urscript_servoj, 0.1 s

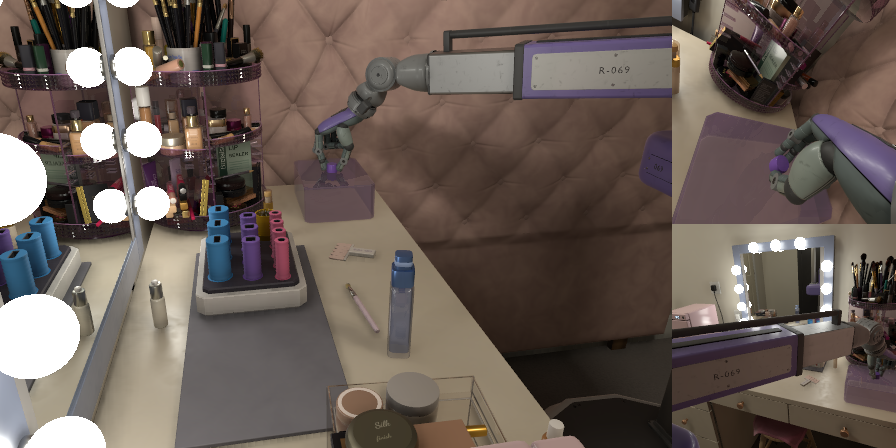R joints 35 85 140 5 -48 -7, 659 -398 94, 0 0 -100, 87 -50 0, 18, tips 15 30 122, 24 64 122, 6 63 123, -8 31 77, -18 32 69. Torso joints 612. Camera 816 745 447, -13 -91 -40, -99 14 0
servoj([0.6148, 1.4788, 0.140, 0.0793, -0.8360, -0.1278])
rq_move(205)
set_thumb([0.015, 0.030, 0.122])
set_index([0.024, 0.064, 0.122])
set_middle([0.006, 0.063, 0.123])
set_ring([-0.008, 0.031, 0.077])
set_little([-0.018, 0.032, 0.069])
set_torso([0.612])

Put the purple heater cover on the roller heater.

servoj([0.6152, 1.4838, 0.139, 0.0794, -0.8408, -0.1278])
rq_move(246)
set_thumb([0.016, 0.038, 0.120])
set_index([0.024, 0.061, 0.122])
set_middle([0.006, 0.059, 0.121])
set_ring([-0.008, 0.030, 0.073])
set_little([-0.016, 0.031, 0.065])
